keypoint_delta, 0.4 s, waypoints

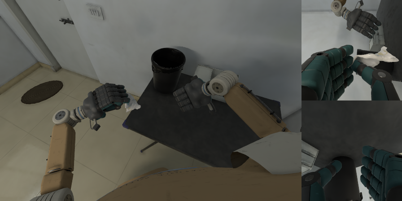R 190 585 440, -28 87 40, -85 -4 -52, 50, tips 0 -40 180, 43 36 184, 14 36 184, -14 36 184, -43 36 184. L -134 490 382, 91 -11 41, 12 99 2, 0, tips 0 11 179, 43 -7 184, 14 -7 184, -14 -6 183, -43 -6 183. Camera 1488, 0 81 59, 100 0 0

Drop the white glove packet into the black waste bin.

R487495493450486513469486475t500499499i500500500m500500500r500500500l500500500 L511499497501499500500499500t500475486i500511494m500511494r500511494l500511494
